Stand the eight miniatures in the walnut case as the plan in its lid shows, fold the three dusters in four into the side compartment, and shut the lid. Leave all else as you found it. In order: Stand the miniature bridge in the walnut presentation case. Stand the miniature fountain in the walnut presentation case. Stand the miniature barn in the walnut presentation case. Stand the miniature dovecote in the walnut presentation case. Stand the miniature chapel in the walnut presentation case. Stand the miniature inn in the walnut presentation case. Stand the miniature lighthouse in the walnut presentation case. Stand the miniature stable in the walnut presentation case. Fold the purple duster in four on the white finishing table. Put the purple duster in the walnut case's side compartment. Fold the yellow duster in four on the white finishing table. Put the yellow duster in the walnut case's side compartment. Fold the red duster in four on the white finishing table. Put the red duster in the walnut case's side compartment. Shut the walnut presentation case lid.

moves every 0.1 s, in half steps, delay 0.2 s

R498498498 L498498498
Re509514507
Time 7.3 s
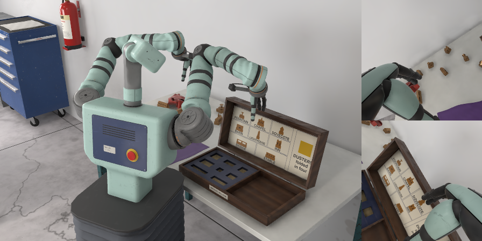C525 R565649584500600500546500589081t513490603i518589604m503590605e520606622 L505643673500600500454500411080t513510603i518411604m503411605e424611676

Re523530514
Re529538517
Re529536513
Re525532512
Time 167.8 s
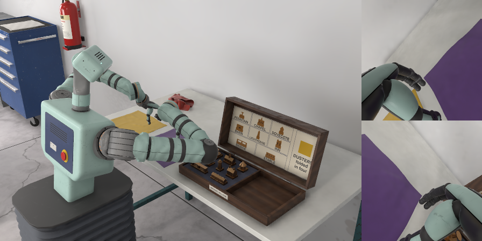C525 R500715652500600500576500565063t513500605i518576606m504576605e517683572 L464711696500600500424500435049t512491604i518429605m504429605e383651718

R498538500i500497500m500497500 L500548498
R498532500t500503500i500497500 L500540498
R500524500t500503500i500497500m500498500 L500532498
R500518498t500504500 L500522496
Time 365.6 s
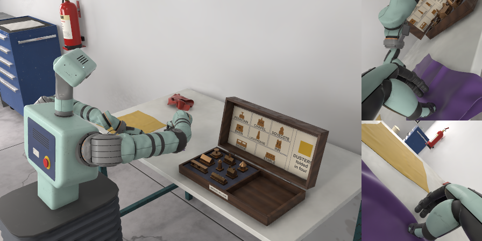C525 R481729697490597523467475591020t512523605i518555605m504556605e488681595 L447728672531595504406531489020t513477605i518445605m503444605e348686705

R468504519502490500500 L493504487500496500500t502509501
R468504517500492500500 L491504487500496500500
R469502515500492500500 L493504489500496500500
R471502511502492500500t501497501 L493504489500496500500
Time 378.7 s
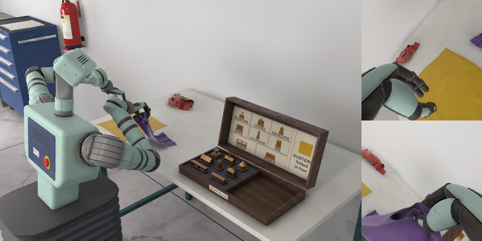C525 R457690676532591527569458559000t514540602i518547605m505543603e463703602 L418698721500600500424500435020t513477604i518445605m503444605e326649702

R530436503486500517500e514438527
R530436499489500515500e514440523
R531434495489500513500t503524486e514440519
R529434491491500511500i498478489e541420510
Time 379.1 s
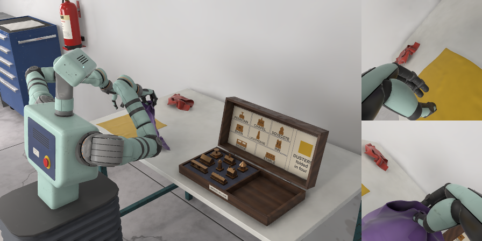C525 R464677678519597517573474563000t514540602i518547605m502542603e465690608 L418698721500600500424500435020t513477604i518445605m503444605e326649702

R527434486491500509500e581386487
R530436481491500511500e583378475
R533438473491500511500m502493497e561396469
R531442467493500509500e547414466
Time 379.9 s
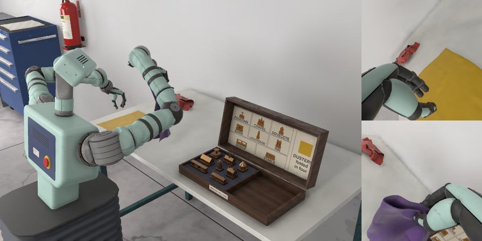C525 R477653668506600505576492565000t514540602i518548606m502542603e489651597 L418698721500600500424500435020t513477604i518445605m503444605e326649702

R526472460500500502500e524460460 L500496498
R521472464498500502500e520468462
R519476470498500502500e515474467
R516480473e510476473
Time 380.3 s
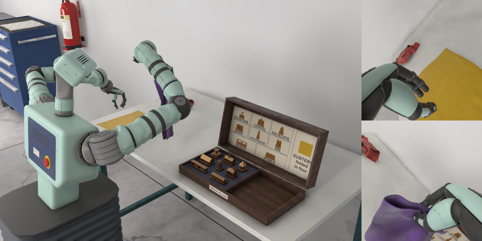C525 R483647660505600505576493565000t514540602i517548606m502542603e495642587 L418698721500600500424500435020t513477604i518445605m503444605e326649702

R514482477500500502500e508480477
R510484479e506484482
R508488483e505492486
R505490488
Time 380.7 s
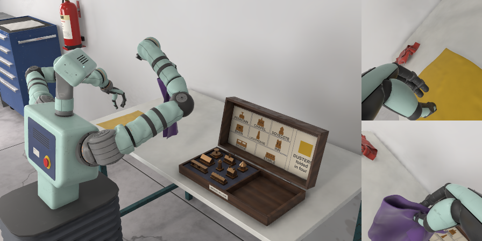C525 R486643656504600504576494565000t514540602i517548606m502542603e497637581 L418698721500600500424500435020t513477604i518445605m503444605e326649702

R503494492498500502500
hold
R500496496500500500500
hold
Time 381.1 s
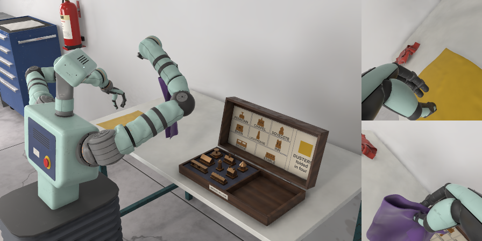C525 R487642655504600503576495565000t514540602i517548606m502542603e497636580 L418698721500600500424500435020t513477604i518445605m503444605e326649702

hold
hold
hold
hold
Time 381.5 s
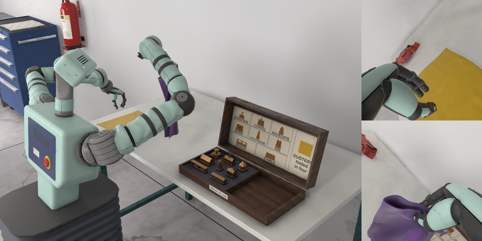C525 R487642655504600503576495565000t514540602i517548606m502542603e497636580 L418698721500600500424500435020t513477604i518445605m503444605e326649702

hold
hold
hold
hold
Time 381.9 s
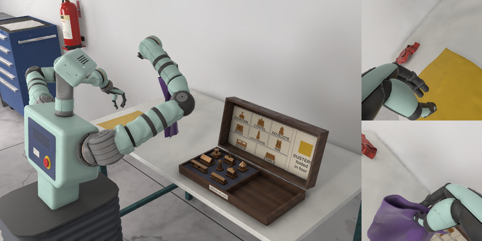C525 R487642655504600503576495565000t514540602i517548606m502542603e497636580 L418698721500600500424500435020t513477604i518445605m503444605e326649702

hold
hold
hold
hold
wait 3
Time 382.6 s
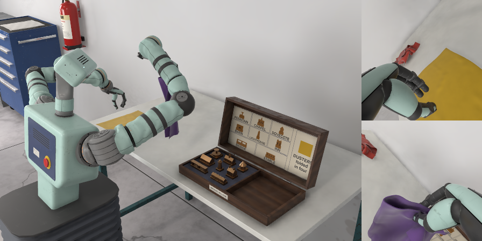C525 R487642655504600503576495565000t514540602i517548606m502542603e497636580 L418698721500600500424500435020t513477604i518445605m503444605e326649702

hold
hold
hold
hold
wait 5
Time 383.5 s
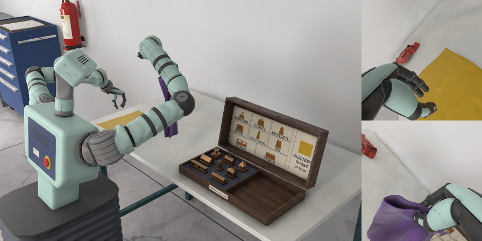C525 R487642655504600503576495565000t514540602i517548606m502542603e497636580 L418698721500600500424500435020t513477604i518445605m503444605e326649702

R503498492
R505498488
R510498483
R512496477
R516496473
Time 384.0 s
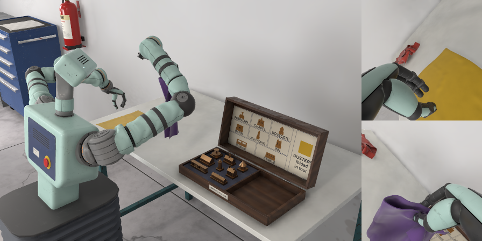C525 R488643654504600503576495565000t514540602i517548606m502542603e498637578 L418698721500600500424500435020t513477604i518445605m503444605e326649702

R519496468
R523498462
R528498458e517516469
R532496453e517516463
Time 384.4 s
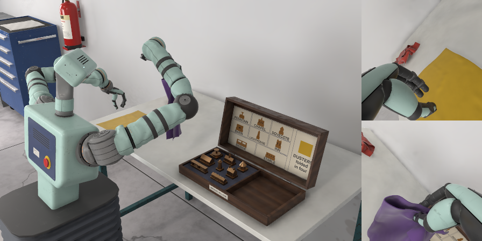C525 R491642648504600504576495565000t514540602i517548606m502542603e501637572 L418698721500600500424500435020t513477604i518445605m503444605e326649702

R535496449e518518459
R535496443
R539498441
R542498439
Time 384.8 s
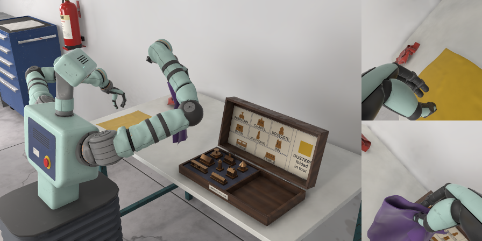C525 R499643638504600504576495565000t514540602i517548606m502542603e505641562 L418698721500600500424500435020t513477604i518445605m503444605e326649702

R540498439
R539496441e508518453
R539496441e508526457
R539498441e504520452
